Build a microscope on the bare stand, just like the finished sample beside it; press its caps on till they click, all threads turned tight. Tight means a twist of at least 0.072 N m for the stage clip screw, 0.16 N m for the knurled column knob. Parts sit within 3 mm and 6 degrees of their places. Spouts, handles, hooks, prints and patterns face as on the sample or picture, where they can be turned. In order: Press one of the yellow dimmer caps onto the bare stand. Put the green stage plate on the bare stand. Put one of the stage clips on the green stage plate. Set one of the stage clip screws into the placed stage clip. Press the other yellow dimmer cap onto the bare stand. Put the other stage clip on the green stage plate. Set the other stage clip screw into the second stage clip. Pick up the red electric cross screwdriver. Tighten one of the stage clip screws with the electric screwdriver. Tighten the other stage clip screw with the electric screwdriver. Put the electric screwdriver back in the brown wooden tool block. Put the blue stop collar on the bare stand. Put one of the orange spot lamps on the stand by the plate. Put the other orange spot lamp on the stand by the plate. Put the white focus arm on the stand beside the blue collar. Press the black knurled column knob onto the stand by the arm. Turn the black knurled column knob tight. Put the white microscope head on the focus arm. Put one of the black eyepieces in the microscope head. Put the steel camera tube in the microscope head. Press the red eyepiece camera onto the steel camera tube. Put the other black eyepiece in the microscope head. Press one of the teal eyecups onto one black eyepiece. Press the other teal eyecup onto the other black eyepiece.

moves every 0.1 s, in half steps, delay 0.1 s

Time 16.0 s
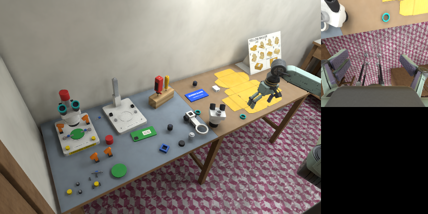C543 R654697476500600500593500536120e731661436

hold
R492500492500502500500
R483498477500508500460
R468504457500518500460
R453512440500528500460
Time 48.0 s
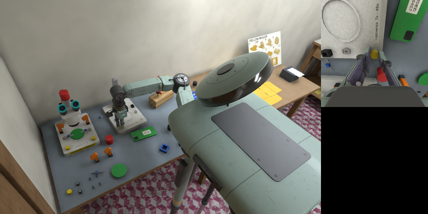C543 R456742466501600499558499419020e540685497

hold
hold
R500488500500502500500
R500478502500504500500
hold
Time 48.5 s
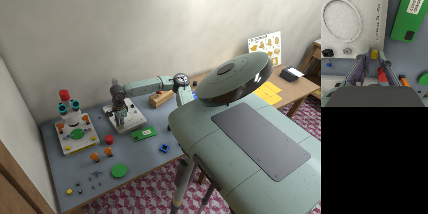C543 R456742466501600499558499418020e540684497

R500498502500502500500
R500504500500502500500
R500502500
hold
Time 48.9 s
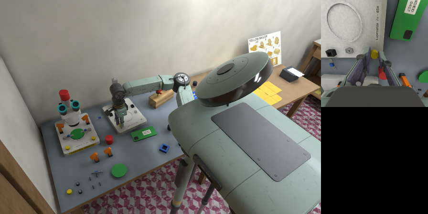C543 R456740466501600499556499417020e540683497

hold
R500502500
R500506500
R500512500
R500514500
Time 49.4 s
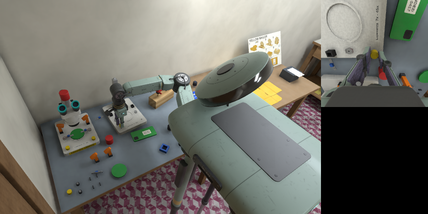C543 R456740466501600499556499417020e540683497

R500512500
R500512500
R500512500
R500512500
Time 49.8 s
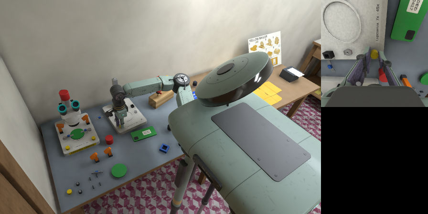C543 R456743466501600499556499417020e540685497

R500516500
R500522500
R500526500
R500526502
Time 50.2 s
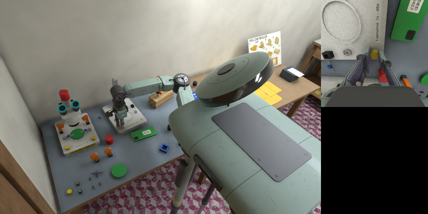C543 R456744466500600499556499417020e540685497

R500520500
R500524500
R498502502500500500500
R500502502
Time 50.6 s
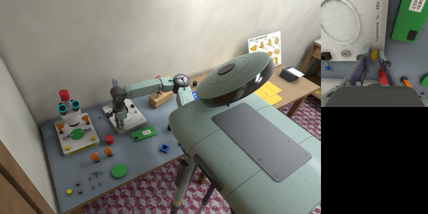C543 R456745466501600499556499417020e540686497

hold
hold
hold
hold
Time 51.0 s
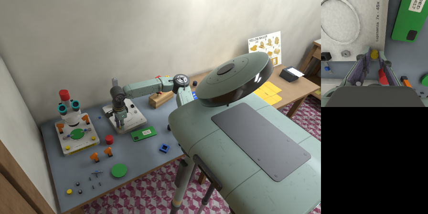C543 R455745466501600498556498417020e540686497

R500502500502500500514
hold
hold
R502500500502500502500
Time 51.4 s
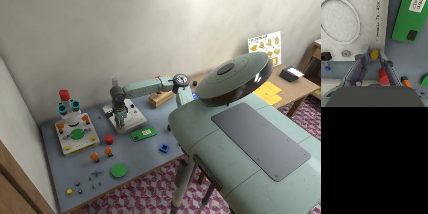C543 R455746466501600499556498417034e540686497

hold
hold
hold
R498482500
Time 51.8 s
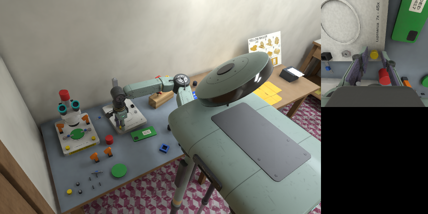C543 R456745466500600500556499417034e541686497

R498460498500502500540
R499436482500504500540
R502426458500506500540
R505436428500508500540
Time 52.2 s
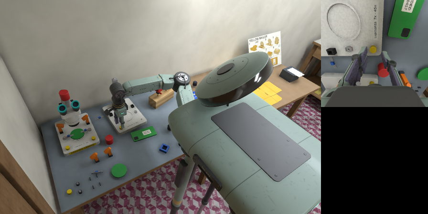C543 R455736464500600500554500416041e540682496

R508456406500510500540
R509476394500510498540
R509486392500508498536
R509494388498508500500
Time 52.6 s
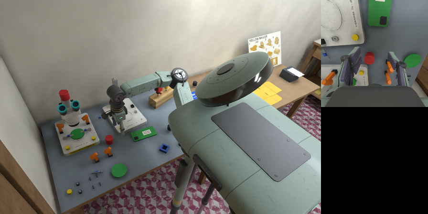C543 R457727441500600500548500412079e531672493

R509500390498510500500
R509506392498510500500
R509512386498508500500
R509520392500508500500e419508470
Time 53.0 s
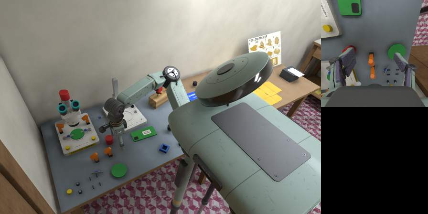C543 R459728421500600500543500410097e522668488

R509530394500510500500e409530468
R506546410498510500500e421530468
R505558432498508500500e441520471
R504556458
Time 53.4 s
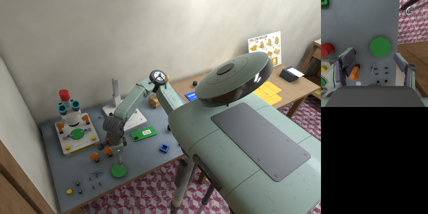C543 R461737400500600500536500407097e502671480

R501546482
R500524496
hold
R500500500
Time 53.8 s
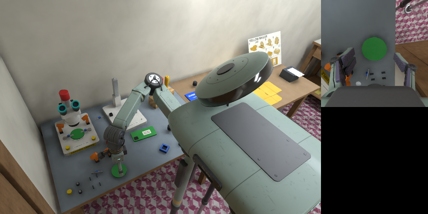C543 R461743397500600500536500407097e500673479

hold
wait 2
R500514500
R498526500
R500534500
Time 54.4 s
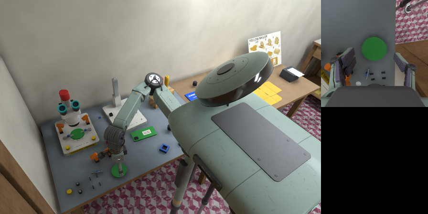C543 R461744397500600500536500407097e500674479

R500532502
R500526500
R500520500500500500460
R500512500500500500460
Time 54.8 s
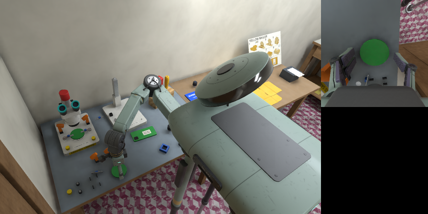C543 R461751397500600500536500407097e498677479

R500506500500500500460
R500502500500500502460
R500500500500500502460
R500500502500500500460
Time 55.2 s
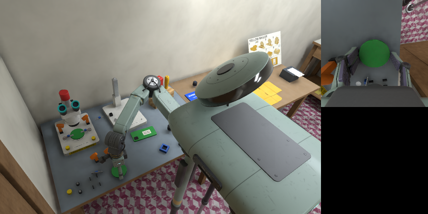C543 R461752397500600500536500407079e498677479

R500500502500500500490
R500500500500500500490
R500500500500500500490
hold
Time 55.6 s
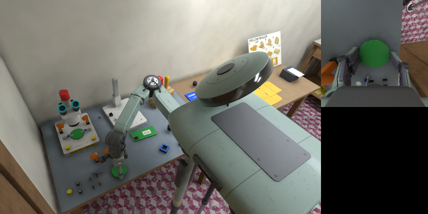C543 R461752397500600500536500407078e498677479

hold
hold
R500482500
R502462506
R507446528500498500500
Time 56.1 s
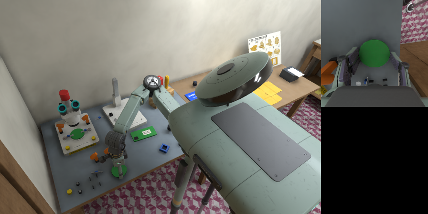C543 R461751397500600499536500407078e499677479

R512442555500496500500
R514452581500494500500
R516470595500492498500
R511482605502492498500
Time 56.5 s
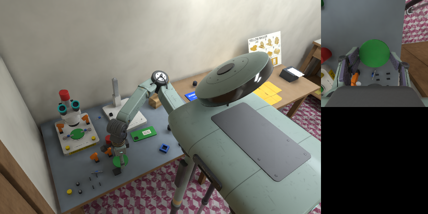C543 R463740408499600499538500408078e510673485

R505488608502492500500e588522538
R501492606502494500500
R499496606500494500500
R497496606500492500500
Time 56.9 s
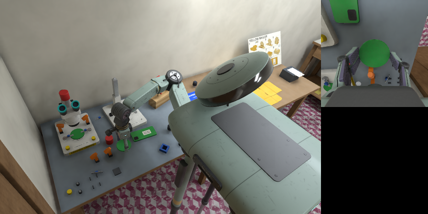C543 R465737430500600499543500410078e529677494

R495496608502492500500
R491494608502494500500
R491494606502494500500
R489492606502492500500
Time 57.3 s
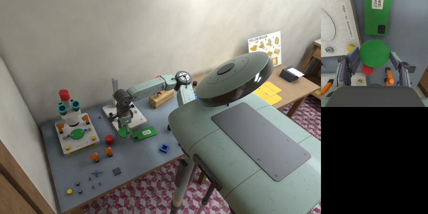C543 R463736452500600499548499412078e542681497

R489492604502492500500
R487494608502492500500
R487498604500494500500
R490510598500494500500
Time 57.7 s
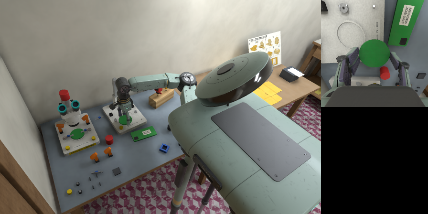C543 R461734477500600499554499416078e549683497

R492524582502494500500
R496534554
R497534526
R498522506
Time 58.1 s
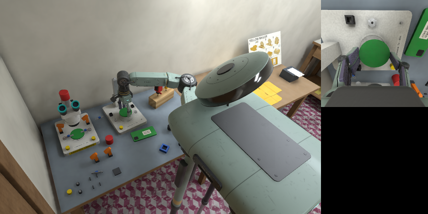C543 R460739492500600499556499417078e549686498

hold
hold
hold
R500500500
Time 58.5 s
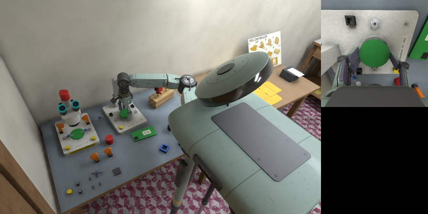C543 R459741492500600500556500417078e549687498

R500504500
R500510498
R500512498
R500512498
R500512500
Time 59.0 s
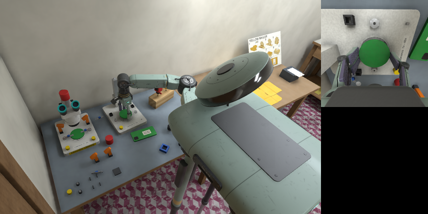C543 R459743492500600500556500417078e549688498

R500512500
R500512500
R500512498
R500512500
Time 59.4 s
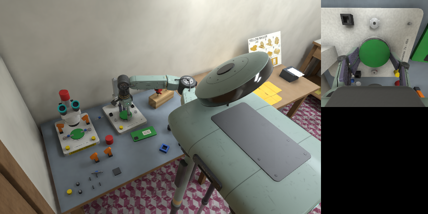C543 R459746492500600500556500417078e549689498

R500510500
R500510500
hold
R500498500
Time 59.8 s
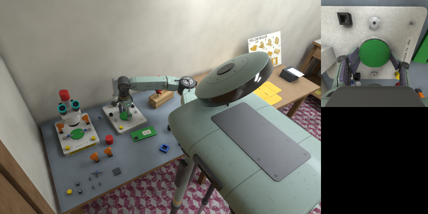C543 R459747492500600500556500417078e550690498

hold
hold
hold
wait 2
R500500500500500500513
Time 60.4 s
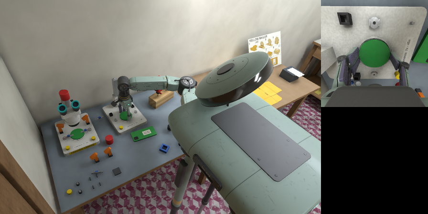C543 R459747492500600500556500417078e549690498

hold
hold
hold
hold
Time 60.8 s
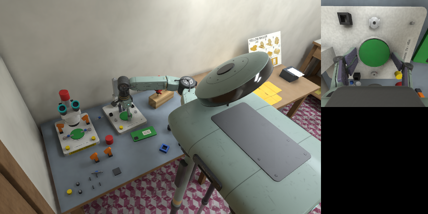C543 R459747492500600500556500417091e549690498

hold
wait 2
R498480498
R492462496500502500460
R467452486500504500460
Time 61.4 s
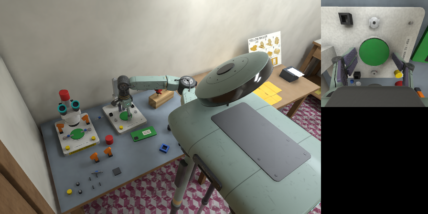C543 R459745492500600500556500417091e549689498

R435458479500508500460
R411476480500508500460
R396494487500510500460
R392502499500510500463
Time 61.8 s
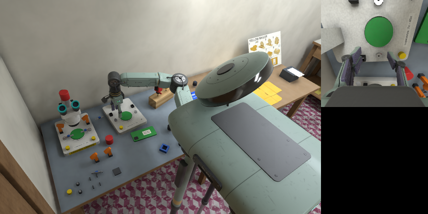C543 R442738488500600499551499414058e532684496

R391504509502510500500
R397506515502510502500
R411512516502508502500
R437522511502506502500
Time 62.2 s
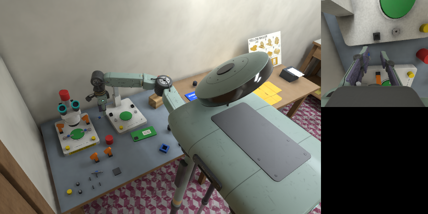C543 R421739490501600499545499411030e511685488

R466530506
R488524503
hold
hold
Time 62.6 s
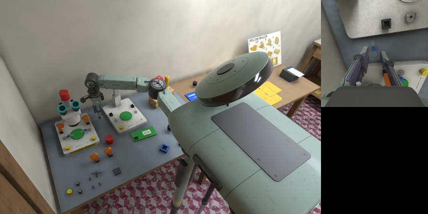C543 R417743491500600500544500410030e507687487

hold
R500504502500494500500
R500508502500488500500
R500514502500482500500
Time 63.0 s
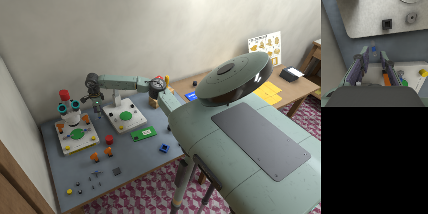C543 R417744491500600500546500411030e507687487

R500520502500478500500
R500526504500480500500
R500530502500486500500
R502528500
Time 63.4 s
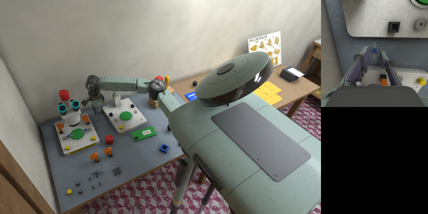C543 R417749491500600500558500419030e507690487

R502522500500498500470
R500512502
R498506500
hold
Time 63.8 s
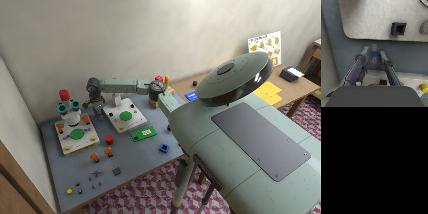C543 R417752491500600500559500419018e507692487

R500500500
hold
hold
R502484500
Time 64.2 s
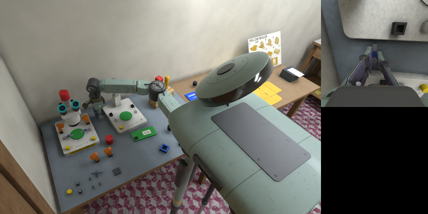C543 R417752491500600500559500419010e507692487

R504466498
R520448495
R542440492500502500500
R567444489
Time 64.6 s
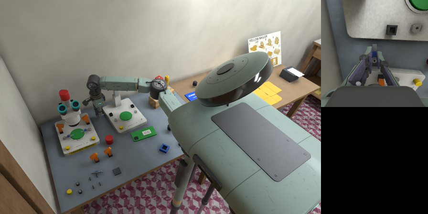C543 R419745491500600500559500419010e509689488

R581452486498504500500
R591466482
R595476482498502498500
R589496484498502498500e579502520
